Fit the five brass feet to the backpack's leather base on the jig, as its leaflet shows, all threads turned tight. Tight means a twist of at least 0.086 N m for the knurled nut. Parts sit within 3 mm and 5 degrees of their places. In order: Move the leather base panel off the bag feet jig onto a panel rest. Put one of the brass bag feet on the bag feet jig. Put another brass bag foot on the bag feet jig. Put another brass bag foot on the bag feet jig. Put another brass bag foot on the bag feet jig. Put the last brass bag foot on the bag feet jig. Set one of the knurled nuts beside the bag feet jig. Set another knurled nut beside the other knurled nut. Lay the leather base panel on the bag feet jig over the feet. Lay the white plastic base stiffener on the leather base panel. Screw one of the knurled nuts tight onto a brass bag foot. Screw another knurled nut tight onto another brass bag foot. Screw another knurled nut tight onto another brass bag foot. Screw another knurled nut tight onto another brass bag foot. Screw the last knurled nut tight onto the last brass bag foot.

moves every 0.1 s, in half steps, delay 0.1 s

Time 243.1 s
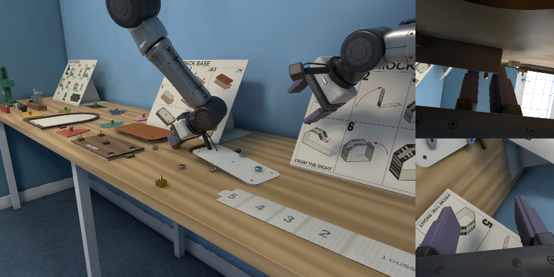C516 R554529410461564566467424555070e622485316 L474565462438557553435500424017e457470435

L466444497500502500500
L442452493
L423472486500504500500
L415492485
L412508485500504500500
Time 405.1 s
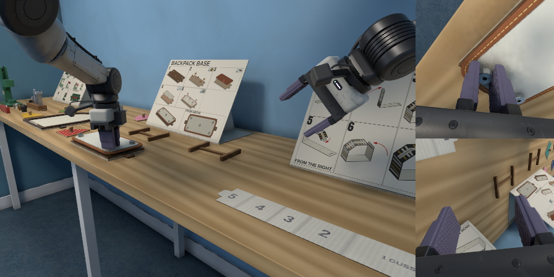C516 R543529383439565546449424539070e648472371 L432563442500600500521500598016e426478371

L500502500500610500500
L500502500498610501500
L500502500500610500500
L500502500500602500510
L500502500500564500505
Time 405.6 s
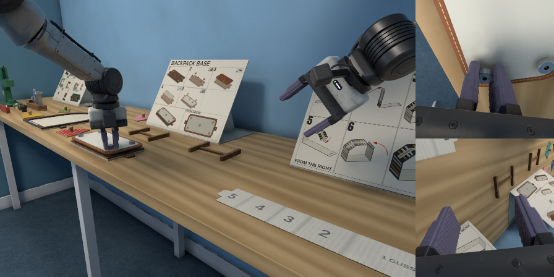C516 R543529383439564546449424539070e648472371 L432563442500600500594500533016e410468381

L500502500500524500500
hold
L498500496
L495500480
L494502465
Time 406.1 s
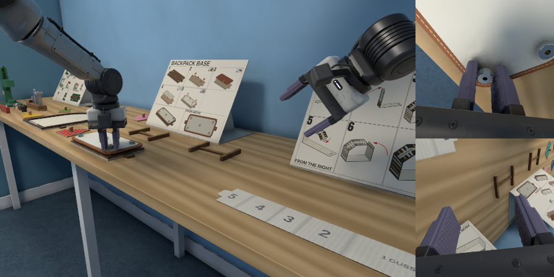C516 R543529383439564547449424539070e648472371 L432563442500600500599500514021e407466384

L508502474
L520502499
L513500540
L498500570
L487500555
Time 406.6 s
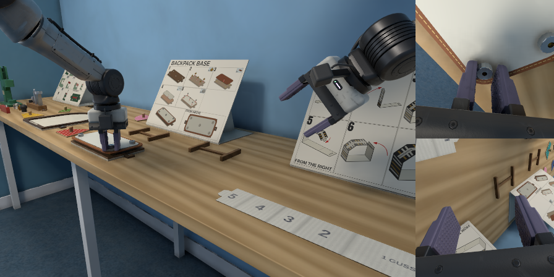C516 R543529382439565546449424539070e648472371 L433564442499600500599501514022e407466383

L480500514
L487500460
L503500432
L514500447
L521500488
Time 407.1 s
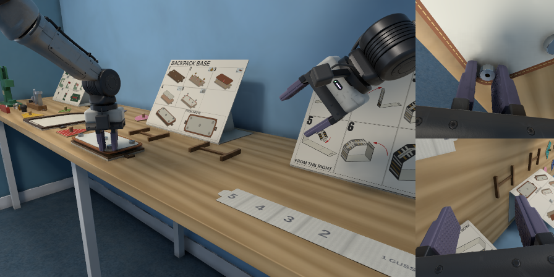C516 R543529383439565546449424539070e648472371 L432564438500600500599500514021e406465382

L515500540
L498500570
L487500555
L481500516
L487500460
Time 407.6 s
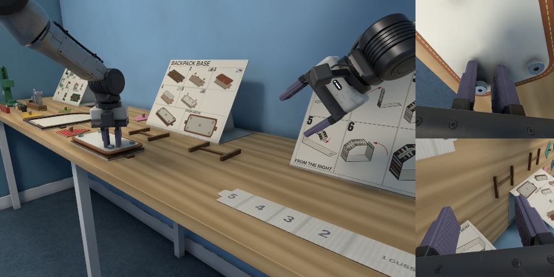C516 R543529383439564547449424539070e648472371 L431564447500600500599500514021e408468387

L502500430
L516500446
L521500488
L513500540
L497500568
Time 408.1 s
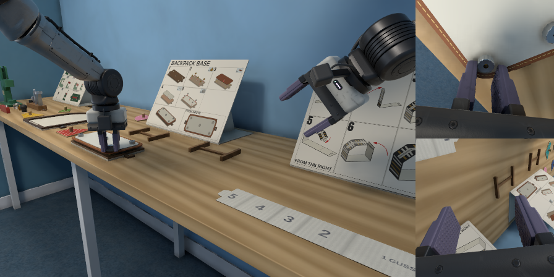C516 R543529383439565546449424539070e648472371 L433564439500600500599500514022e407465381

L486500553
L480500514
L488500461
L504500429
L516502446498500501500
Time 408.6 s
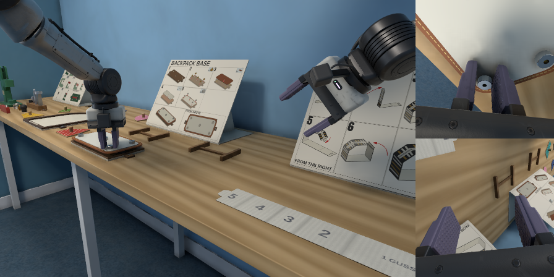C516 R543529383439564547449424539070e648472371 L431564442500600500599500514022e407466385

L521500488
L514500542
L497500568
L488500553
L479500517
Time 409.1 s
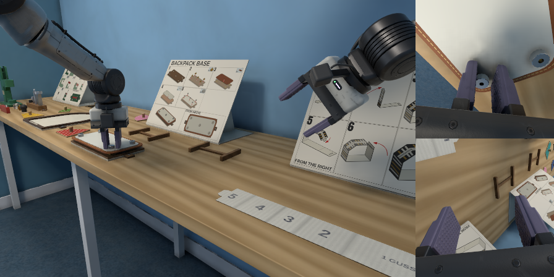C516 R543529383439564546449424539070e648472371 L432564446499600499599501515022e408468385

L483500479
L497500461
L500500469
hold
L495500498
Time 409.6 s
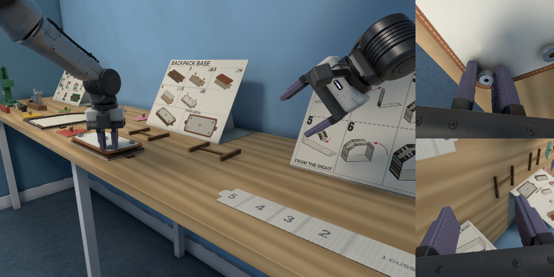C516 R543529383439565546449424539070e648472371 L431564442500600500599500515022e407466384

hold
L496500495
L498500481
L502500468
L512500474
L519500498
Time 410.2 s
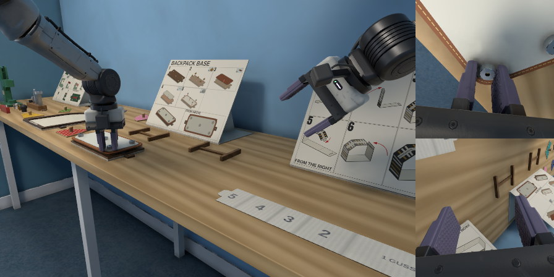C516 R543529383439565546449424539070e648472371 L432564439500600500599500514022e406465382

L514500538
L498500565
L487500551
L482500513
L487500464
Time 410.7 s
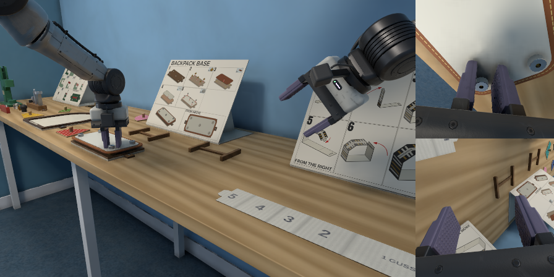C516 R543529383439564547449424539070e648472371 L432564447500600499599500514021e408468386

L502500435
L515502448
L521500488
L514500538
L498500565
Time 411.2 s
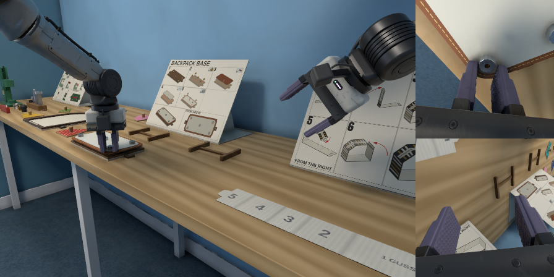C516 R543529382439565546449424539070e648472371 L433564438500600499599500514022e407466381

L487500551
L480500514
L486500462
L502500435
L514502447e494488474
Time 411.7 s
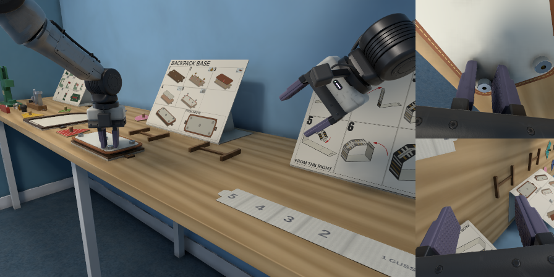C516 R543529383439564547449424539070e648472371 L431564444500600500599500514022e407466385

L521500488e503504496
L514498538e510516522
L500500564e510520540
L487500551
L480500514
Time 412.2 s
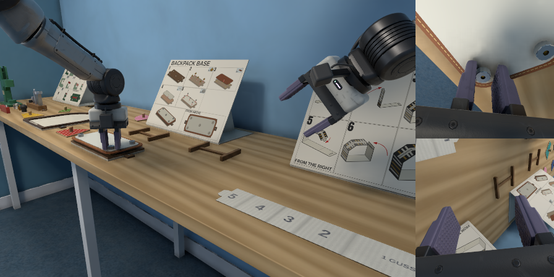C516 R543529382439565546449424539070e648472371 L432564444499600499599501515022e408467385

L487500464
L502500435
L514500447
L522502485
L513500536
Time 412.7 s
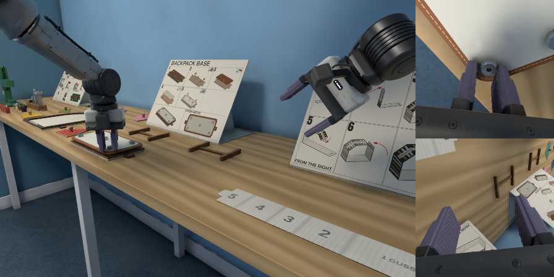C516 R543529383439565546449424539070e648472371 L432564438500600499599500514021e406465382

L498500565
L488500553
L483500515
L488500466
L502500435
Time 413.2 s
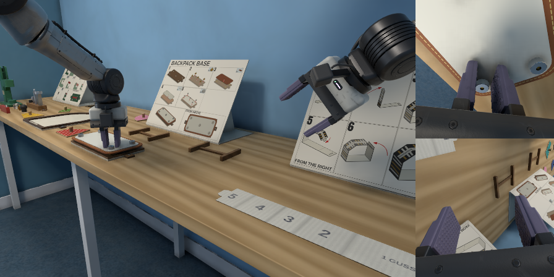C516 R543529383439565547449424539070e648472371 L431564447500600500599500514021e407467387

L513502445
L520502482
L514500533
L498498565
L487498555
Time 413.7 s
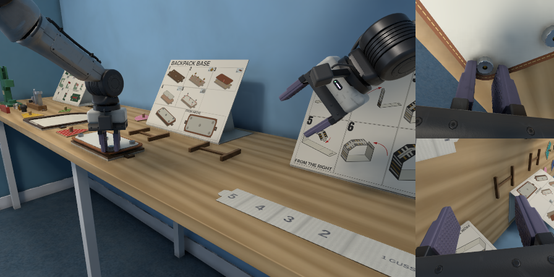C516 R543529382439565546449424539070e648472371 L433564440499600499599501515022e407466383

L480498518
L484500485
L496500464
L496502469
L494500483
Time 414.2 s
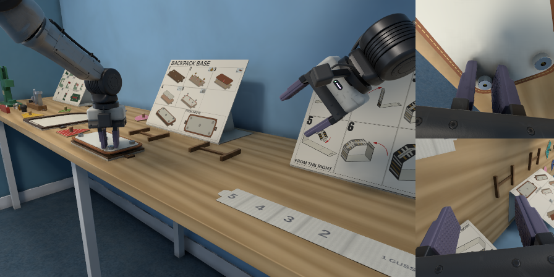C516 R543529383439565547449424539070e648472371 L431564444500600500599500515022e407466385

hold
L493500495
L492500493
L495500480
L499500470
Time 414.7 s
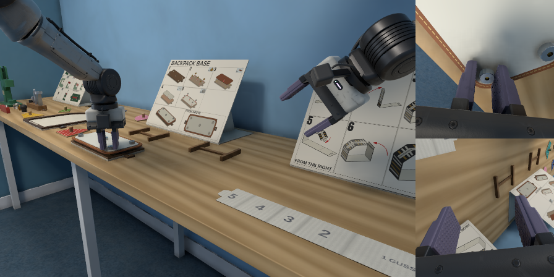C516 R543529383439565547449424539070e648472371 L431564442501600500599499515022e406466384

L510500475
L518500491
L513500532
L498500561
L488500553
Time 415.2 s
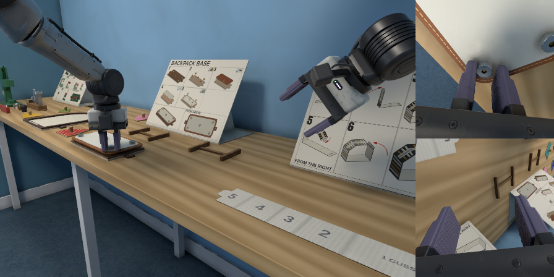C516 R543529382439565546449424539070e648472371 L433564442499600499599501515022e407466383

L481500516
L486500467
L502500439
L513502449
L519502484
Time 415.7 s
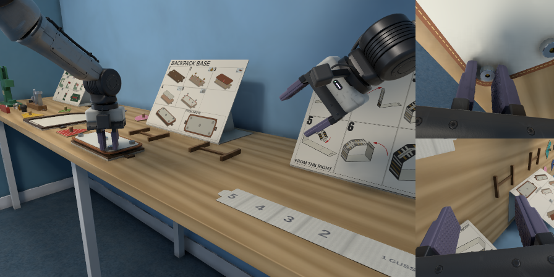C516 R543529383439565547449424539070e648472371 L432564439500600500599500514022e406465383

L513500531
L500498560
L488498550
L481500516
L485500469
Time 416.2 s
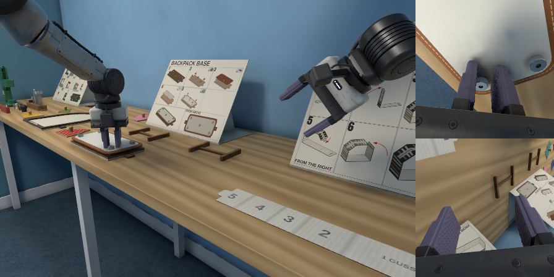C516 R543529383439564547449424539070e648472371 L432564446500600500599500514021e408468386

L500500440
L514500451
L521500483
L513500531
L498500561
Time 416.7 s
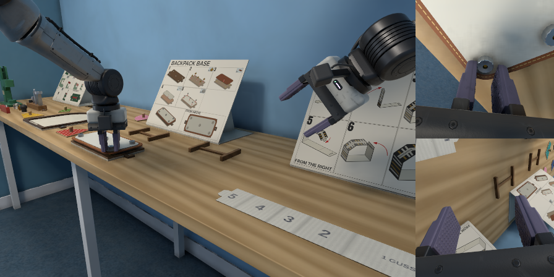C516 R543529382439565546449424539070e648472371 L433564439499600499599501515023e407466381

L488500550
L480500518
L485500483
L497500466500500500479
L502500472
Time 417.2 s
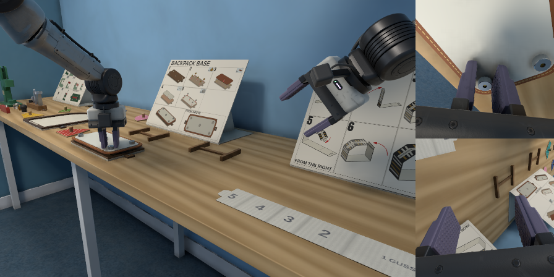C516 R543529383439565547449424539070e648472371 L431564445500600500599500514022e407467385

L506500488
L506500499
hold
hold
hold
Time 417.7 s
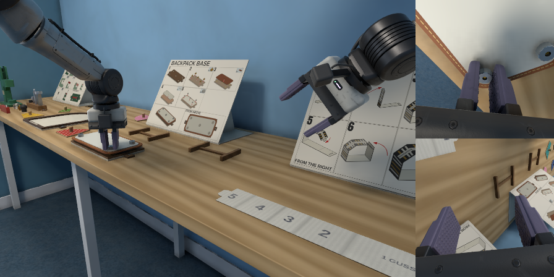C516 R543529383439565546449424539070e648472371 L432564442500600499599500514016e407467384

hold
L500500500500546500500
L500500500500590500500
L501500502500492500500
L500500500
L501500497500474500500
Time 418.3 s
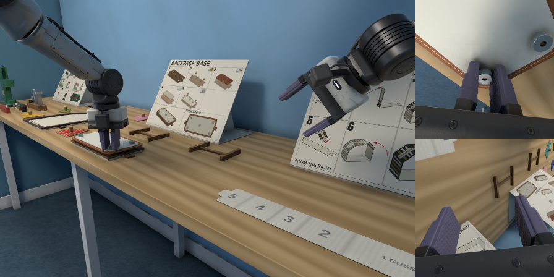C516 R543529383439564546449424539070e648472371 L432564442500600499600500503017e405465386

hold
hold
L501500497500546500500
L501500497500586500500
L500500500500564500500
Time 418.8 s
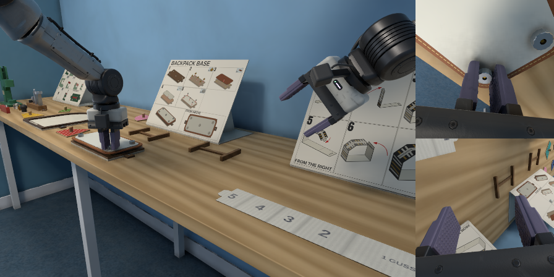C516 R543529383439564546449424539070e648472371 L432564442500600500598500483017e405465386

L501500502500522500500
hold
L500500500
L500500500500500500517
hold
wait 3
